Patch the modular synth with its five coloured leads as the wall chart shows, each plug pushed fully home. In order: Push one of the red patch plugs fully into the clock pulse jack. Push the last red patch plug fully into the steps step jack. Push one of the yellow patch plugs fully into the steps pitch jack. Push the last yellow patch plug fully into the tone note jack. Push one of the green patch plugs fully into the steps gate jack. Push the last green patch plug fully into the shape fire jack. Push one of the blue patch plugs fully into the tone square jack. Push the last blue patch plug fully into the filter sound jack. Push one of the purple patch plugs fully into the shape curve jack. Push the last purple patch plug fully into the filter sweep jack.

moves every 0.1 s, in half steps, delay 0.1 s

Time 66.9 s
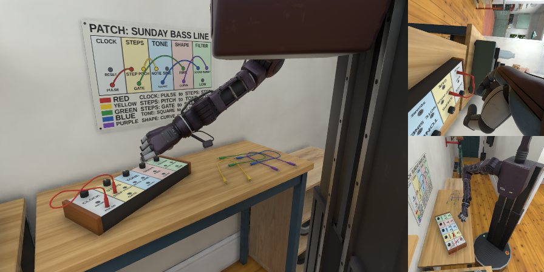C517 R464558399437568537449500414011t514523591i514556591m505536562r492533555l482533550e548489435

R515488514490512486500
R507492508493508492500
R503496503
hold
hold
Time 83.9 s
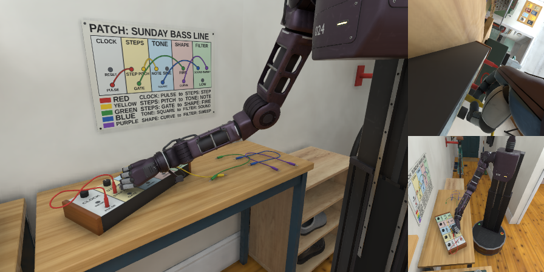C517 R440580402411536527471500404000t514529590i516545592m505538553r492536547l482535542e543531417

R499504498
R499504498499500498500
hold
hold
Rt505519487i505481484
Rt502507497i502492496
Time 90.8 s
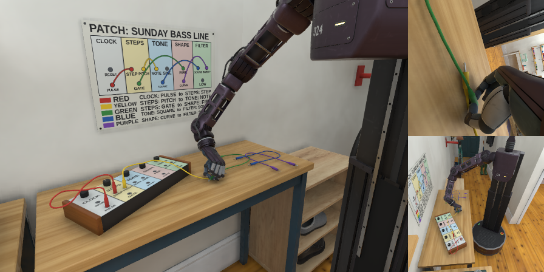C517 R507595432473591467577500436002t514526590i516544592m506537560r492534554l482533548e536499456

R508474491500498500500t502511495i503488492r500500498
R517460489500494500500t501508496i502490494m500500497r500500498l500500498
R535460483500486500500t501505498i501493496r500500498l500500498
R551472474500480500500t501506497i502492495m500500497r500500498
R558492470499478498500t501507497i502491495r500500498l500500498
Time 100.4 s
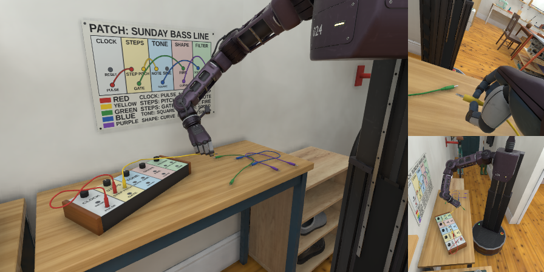C517 R503571432519598506527500404001t514528590i516546591m506538553r491536547l482535543e532481463

R456478463490522549500t501509496i501491495
R459484460490522551500t501510495i501491494
R457488461492520550500i502490494
R456490459494520552500t501512495i501489494
R454490457496522551500
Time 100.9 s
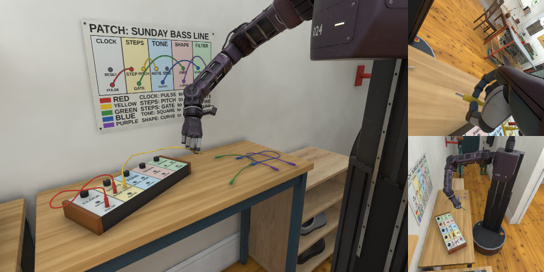C517 R489566423476597498509500400001t514528590i516545591m506538553r491536547l482535543e540478467

R450490457499522552500
R447492455501520552500
R442494453503520551500
R438494452505522551500
R433494455507522550500e486558473
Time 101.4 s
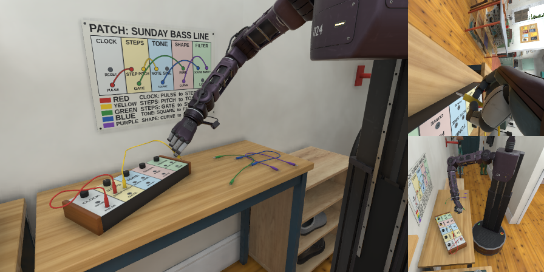C517 R474563413437577506490500400000t514529591i516545592m506538553r491536547l482535543e539484465

R425496460508520550500e483566465
R413502476509518545500e479568458
R403508491510516541500e471564452
R412522505507514531500e473560450
R430534510506510519500
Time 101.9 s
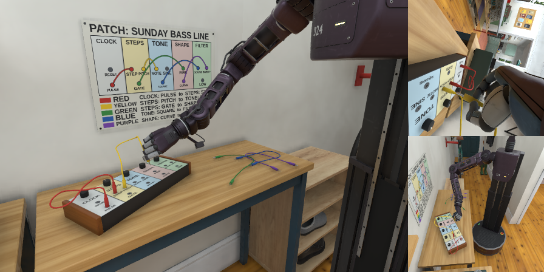C517 R452562408415547523474500403000t514529591i516545592m506538553r491536547l482535543e532500455

R459538508503504510500
R484534503t503511494i502489492
R498522501
Rt502508496i501492495m500500499
Rt501505497i501495497
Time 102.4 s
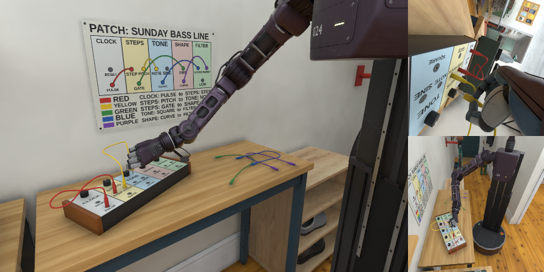C517 R444569410412541526472499404000t515529591i516545592m506538553r491536547l482535543e530505449

hold
hold
hold
hold
R503498497
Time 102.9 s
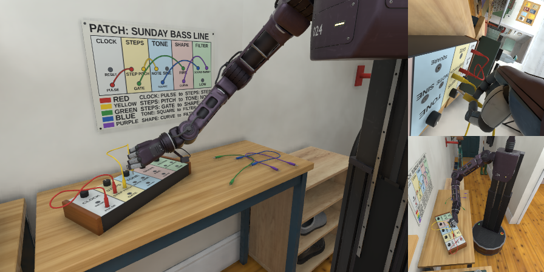C517 R444569410413541526472500404001t515528591i516545592m506538552r491536547l482535543e530505449

hold
R502498499
hold
hold
hold
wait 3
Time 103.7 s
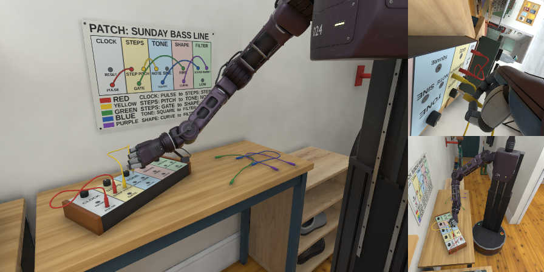C517 R444569410413541526472500404001t515528591i516545592m506538552r491536547l482535543e530505449

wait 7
Rt499505498m500500501
hold
hold
hold
R503508497505500503500
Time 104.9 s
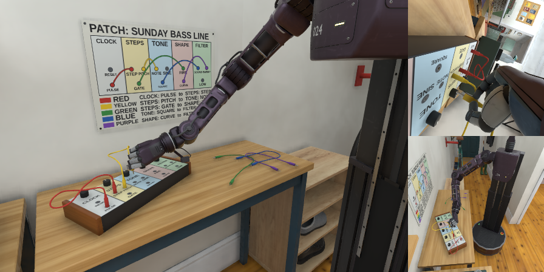C517 R444569410413541526472500404001t515528591i516545592m506538553r491536547l482535543e530505449

R503516495508500506500
R503522495508500506500
R503520497
R504518499502500501500
R502514499
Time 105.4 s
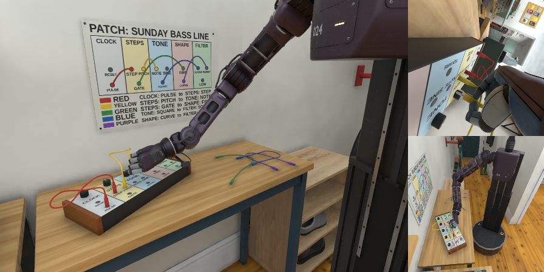C517 R445573410411537527472503404001t514528591i516545592m506538553r491536547l482535543e530508446

R502512499
R501510498
R501508498
R501506498
R499504498
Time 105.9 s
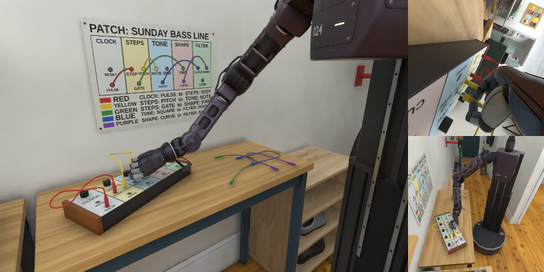C517 R445576410411537527472503404001t514528591i516545592m506538553r491536547l482535543e530510444

hold
hold
hold
hold
hold
R504500499t501507497i502493496
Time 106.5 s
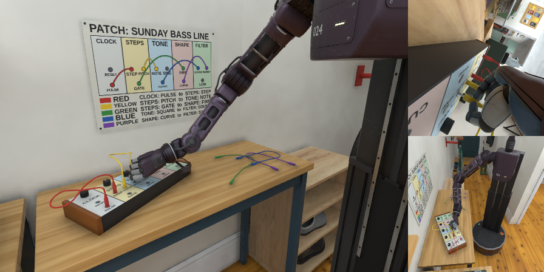C517 R445577410411537527472503404001t514528591i516545592m506538553r491536547l482535543e529510444

Rt501511494i502490493r500500501
R504504501t502513493i502488492
R502508501t502516491i502485489
R502512501t503518489i503483487r500500499
R502514499t503521487i504481485
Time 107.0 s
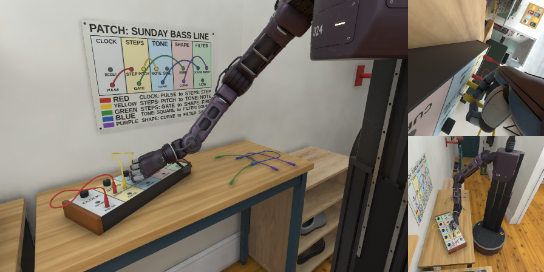C517 R445577410411536528472503404001t514528591i516546592m506538553r491536548l482535543e530510444

R499514498t504523484i505479482
R502516499t505525482i506478480
R502520499t505526480i506477478r500501500
R502520499t505525482
Rt506524482
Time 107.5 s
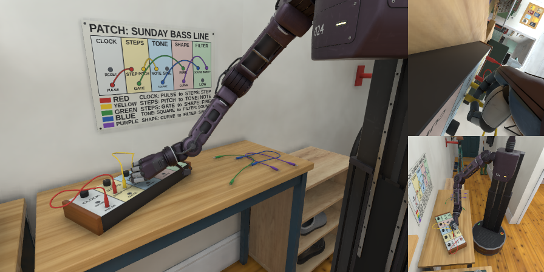C517 R445580410411536527472503404000t513530590i515546592m506538553r491536547l482535543e529511442

hold
R501508498
R501504498
hold
hold
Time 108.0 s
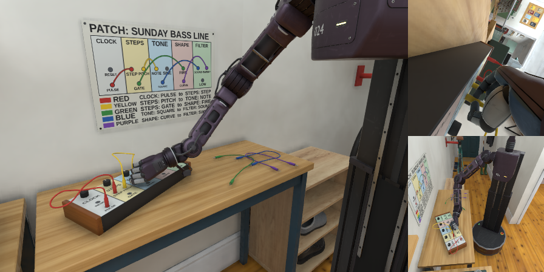C517 R445580410411536527472503404000t513530590i515546592m506538553r491536547l482535543e529512442

Rt505519487i505480484
Rt502507497i502492496
R501504498t500499500i500501500
Rt500497500i499503500
Rt500495500i498505500
Rt501490500i498511499m500499504r500498502l500500502
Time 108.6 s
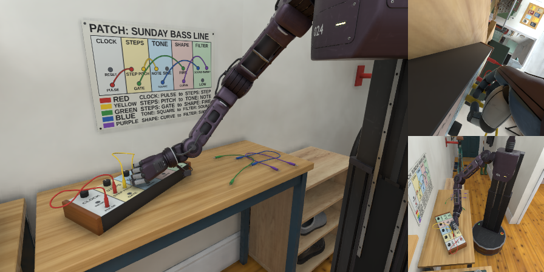C517 R445581410411537527472503404003t513528590i515548593m506538553r491536547l482535543e529512442

Rt501493500i499509499m500500505r500499502l500499503
Rt501498500i499505499m500500505r500498505l500498505
R503496497t501502500m499500505r500499503l500499503
R515492494i500499500l500500503
R533486490499502498500m500499503r500500502
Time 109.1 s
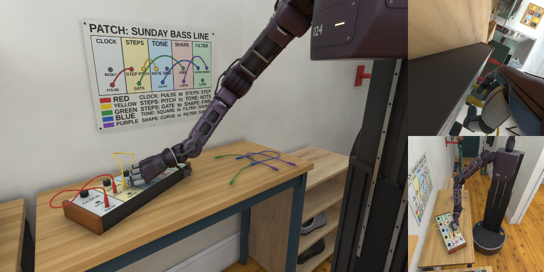C517 R445580410411537528472503404013t514522590i514557592m505537560r492534552l481533547e530512442

R559470482499504496500
R581452478498506492500l501500501
R587434483494512485500r500500502e542454563
R579428491489518476500e524438560
R569438500485522471500l500500501e515438550
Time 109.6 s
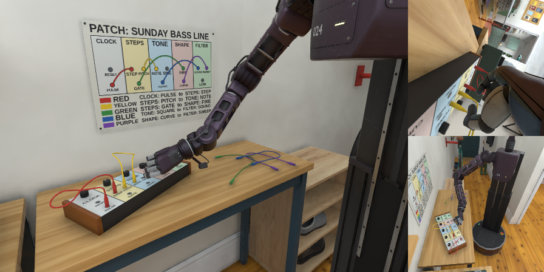C517 R463570407417545532465502406011t514523590i514556592m506536562r492534554l482533549e540503455

R562454506484524467500r500500501
R557468510482526466500
R553476511480524468500
R545484512482522474500
R536488510485518477500
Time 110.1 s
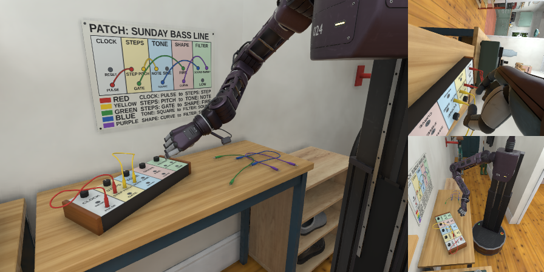C517 R478561409440571538447500415011t514523590i514556592m506536562r492534555l482533550e543492463

R525492507489512484500
R513496502493508492500
R506500500
hold
R499500498500500500500
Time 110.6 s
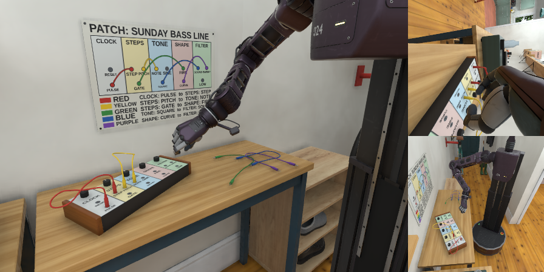C517 R484560410450579537440500420011t514523590i514556592m506536562r492534555l482533550e544490465

R499498498
hold
R499500498
R498502494498500499500
R498504486495502497500
R497504476492504494500e500518492
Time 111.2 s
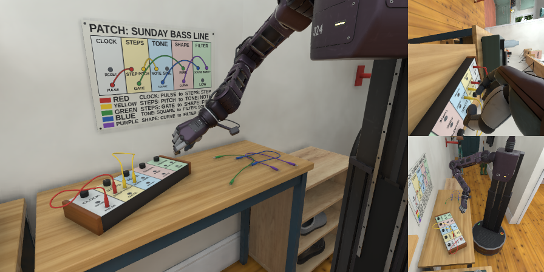C517 R483560410451579536440499420011t514523590i514556592m506536562r492534555l482533550e544490464

R497508468489506493500e504530486
R496510459485506490500e508538483
R497510455480510487500e511544480
R498510451476512484500e518550476
R500510450472514483500e525556472
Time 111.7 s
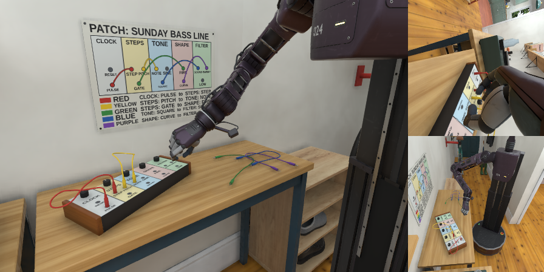C517 R483562402459586529436495423011t514523590i514556592m506536562r492534555l482533550e545498461

R503510453467518481500e534558467
R507512460464522477500e546560464
R510510470462526476500e559560460
R514512483460528477500e569556459
R519512501458532477500e579550456
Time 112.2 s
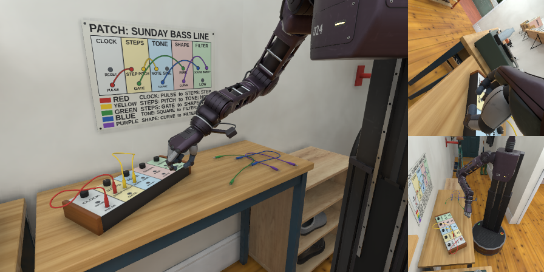C517 R484565391479598507422488438011t514523590i514556592m506536562r492534555l482533550e554513452

R524514518458536477500e588544453
R530516537460540478500e596534451
R537518556461544480500e600524450
R546518572466546483500e602512451
R559520585471546486500e600502451
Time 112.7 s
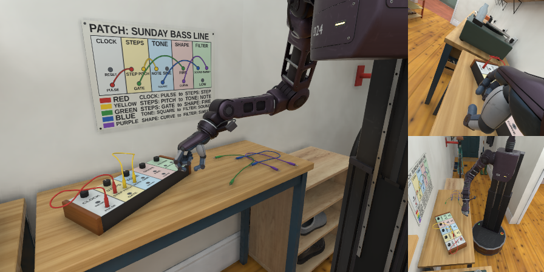C517 R493570398496596471404488476011t514523590i514556592m506536562r492534555l482533550e582523438

R568518595476546488500e600492451
R575514599480546489500e593484454
R581510597485544492500e583478457
R582506593489540493500e574476461
R579502585494536495500e565474466
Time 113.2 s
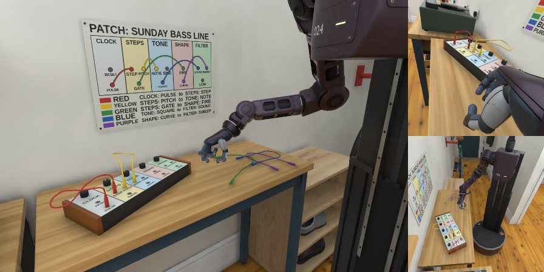C517 R512573422489589455402497517011t514523590i514556592m506536562r492534555l482533550e605519426

R571498571499530496500e552476470
R559496558499524496500e541478475
R543496539499518498500e526484484
R526496524501510498500e516490491
R509498510502504499500
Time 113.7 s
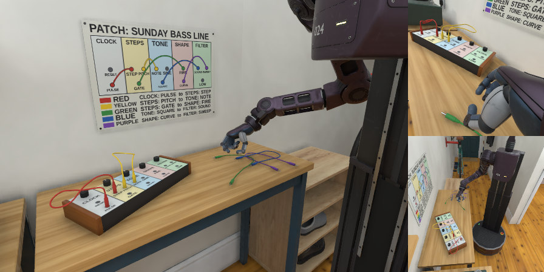C517 R527572437481588456408500539011t514523590i514556592m506536562r492534555l482533550e614514421

hold
hold
hold
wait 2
R497500497
R495500497
